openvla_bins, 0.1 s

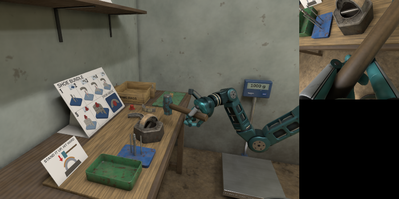R 160 111 879, -72 68 15, 51 36 78, 15, tips 0 29 102, -12 -7 121, 3 -2 138. Base. Camera 501, -2 -94 -35

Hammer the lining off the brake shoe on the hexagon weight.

125 116 120 128 126 129 53 128 128 128 128 128 128 128 128 128 128 128 128
